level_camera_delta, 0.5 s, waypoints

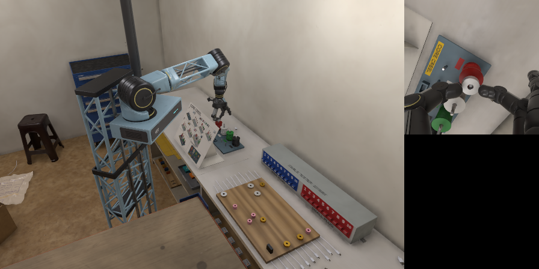R 102 1049 1893, -1 100 0, 60 0 80, 27, tips 0 -28 158, 30 111 168, 0 22 160, -30 110 168. Base. Camera 1156, -1 53 85, 100 2 0

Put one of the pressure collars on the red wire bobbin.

R500520500501500500485t500503499i500500500m500496499r500500500 B500500500
